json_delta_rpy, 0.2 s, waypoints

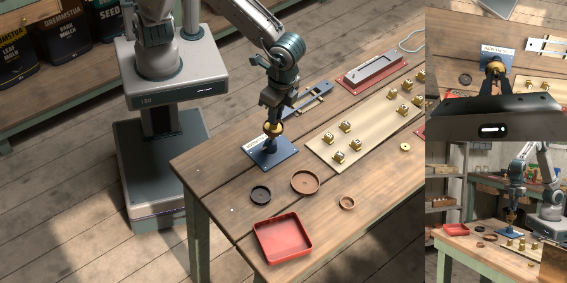R 503 242 965, 0 -1 -100, -57 82 -1, 17. Camera 1253 -134 1890, -60 16 -78, 26 97 0

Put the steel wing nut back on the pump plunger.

{"arm": {"position": {"x": 0.0, "y": 0.3, "z": -1.1}, "rotation": {"roll": 0.1, "pitch": -0.1, "yaw": -0.6}, "grip": 0.42}}
